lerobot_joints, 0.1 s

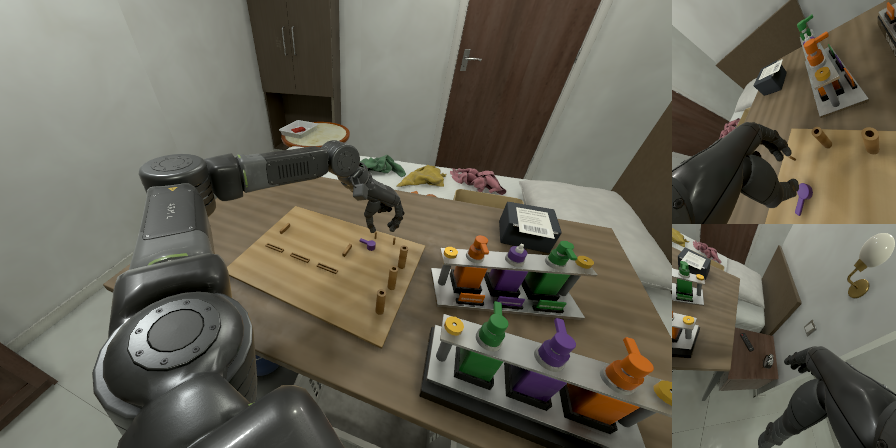R joints 15 119 15 121 108 -67 38, 363 -334 1191, 0 0 -100, 100 0 0, 96, tips 15 -12 123, 21 106 124, 4 106 125, -13 107 122, -28 104 102. L joints 82 83 -85 92 100 -49 -19, 472 460 944, 1 0 -100, -92 40 -1, 33, tips 15 -23 124, 24 -71 125, 6 -71 125, -10 -40 66, -22 -39 60. Torso joints 294. Base. Head 54 37. Camera 60 71 1397, 45 64 -62, 81 -59 -3
{"right_j1.pos": 14.6, "right_j2.pos": 119.1, "right_j3.pos": 15.1, "right_j4.pos": 121.4, "right_j5.pos": 107.7, "right_j6.pos": -66.6, "right_j7.pos": 37.9, "right_grip.pos": 100, "right_thumb_x.pos": 15.0, "right_thumb_y.pos": -12.1, "right_thumb_z.pos": 123.1, "right_index_x.pos": 21.1, "right_index_y.pos": 105.7, "right_index_z.pos": 124.2, "right_middle_x.pos": 4.0, "right_middle_y.pos": 106.3, "right_middle_z.pos": 125.3, "right_ring_x.pos": -12.5, "right_ring_y.pos": 106.7, "right_ring_z.pos": 121.6, "right_little_x.pos": -28.1, "right_little_y.pos": 104.4, "right_little_z.pos": 102.2, "left_j1.pos": 82.3, "left_j2.pos": 82.8, "left_j3.pos": -85.0, "left_j4.pos": 92.3, "left_j5.pos": 100.0, "left_j6.pos": -49.2, "left_j7.pos": -18.9, "left_grip.pos": 35, "left_thumb_x.pos": 15.1, "left_thumb_y.pos": -22.6, "left_thumb_z.pos": 124.5, "left_index_x.pos": 24.2, "left_index_y.pos": -70.7, "left_index_z.pos": 125.5, "left_middle_x.pos": 6.4, "left_middle_y.pos": -71.5, "left_middle_z.pos": 125.3, "left_ring_x.pos": -10.0, "left_ring_y.pos": -40.0, "left_ring_z.pos": 66.0, "left_little_x.pos": -21.6, "left_little_y.pos": -38.6, "left_little_z.pos": 60.0, "t1.pos": 294.0, "forward.pos": 0.0, "left.pos": 0.0, "turn_left.pos": 0.0, "pan.pos": 54.0, "tilt.pos": 37.1}

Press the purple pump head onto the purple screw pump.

{"right_j1.pos": 14.6, "right_j2.pos": 119.1, "right_j3.pos": 15.1, "right_j4.pos": 121.3, "right_j5.pos": 107.6, "right_j6.pos": -66.6, "right_j7.pos": 37.9, "right_grip.pos": 100, "right_thumb_x.pos": 14.9, "right_thumb_y.pos": -12.0, "right_thumb_z.pos": 123.1, "right_index_x.pos": 21.1, "right_index_y.pos": 105.6, "right_index_z.pos": 124.3, "right_middle_x.pos": 3.9, "right_middle_y.pos": 106.3, "right_middle_z.pos": 125.3, "right_ring_x.pos": -12.6, "right_ring_y.pos": 106.7, "right_ring_z.pos": 121.6, "right_little_x.pos": -28.2, "right_little_y.pos": 104.3, "right_little_z.pos": 102.2, "left_j1.pos": 78.6, "left_j2.pos": 84.6, "left_j3.pos": -86.4, "left_j4.pos": 91.3, "left_j5.pos": 101.1, "left_j6.pos": -44.8, "left_j7.pos": -21.1, "left_grip.pos": 35, "left_thumb_x.pos": 15.2, "left_thumb_y.pos": -22.6, "left_thumb_z.pos": 124.5, "left_index_x.pos": 24.1, "left_index_y.pos": -70.8, "left_index_z.pos": 125.5, "left_middle_x.pos": 6.4, "left_middle_y.pos": -71.0, "left_middle_z.pos": 125.2, "left_ring_x.pos": -10.2, "left_ring_y.pos": -40.1, "left_ring_z.pos": 66.3, "left_little_x.pos": -21.4, "left_little_y.pos": -38.5, "left_little_z.pos": 60.1, "t1.pos": 294.0, "forward.pos": 0.0, "left.pos": 0.0, "turn_left.pos": 0.0, "pan.pos": 54.0, "tilt.pos": 37.1}
